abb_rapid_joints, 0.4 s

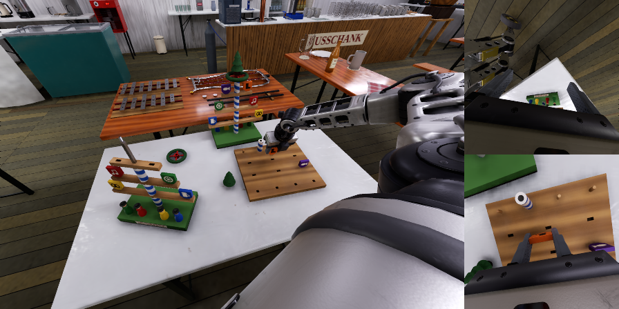R joints 65 80 -97 91 -113 43 49, 418 -511 90, 31 -15 -94, -43 -90 0, 39. L joints 123 102 -123 126 -84 83 -49, 301 356 254, 7 -25 -97, 97 26 0, 110. Torso joints 459. Base. Head -38 45. Camera 104 -50 594, 56 -43 -71, -61 -79 0
T_ROB_R: MoveAbsJ [64.6,80.4,-97.2,90.9,-113.3,43.0,49.2], vmax, fine, tool0;
T_ROB_R: g_MoveTo 39.1;
T_ROB_L: MoveAbsJ [123.1,101.5,-122.8,126.1,-84.0,83.4,-48.9], vmax, fine, tool0;
T_ROB_L: g_MoveTo 110.0;
Set_torso [458.9];
Set_base [0.0,0.0,0.0];
Set_head [-37.7,45.1];

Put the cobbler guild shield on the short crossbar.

T_ROB_R: MoveAbsJ [66.1,82.4,-93.7,110.5,-125.8,54.4,65.9], vmax, fine, tool0;
T_ROB_R: g_MoveTo 29.2;
